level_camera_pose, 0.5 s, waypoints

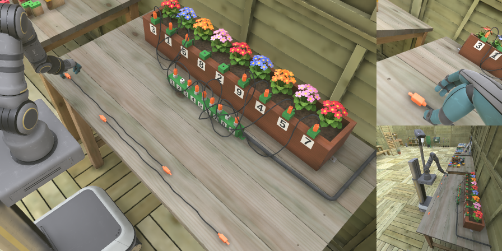R -493 993 1031, -21 95 22, 72 0 70, 39, tips 12 14 104, 18 65 106, 3 65 105. Base. Camera 1035, 0 79 61, 100 0 0
R377748508479595522572500570039t500500500i500500500m500500500 B500500500

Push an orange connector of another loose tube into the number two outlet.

R373753512479595522572500569028t500505500i500494499m500496500
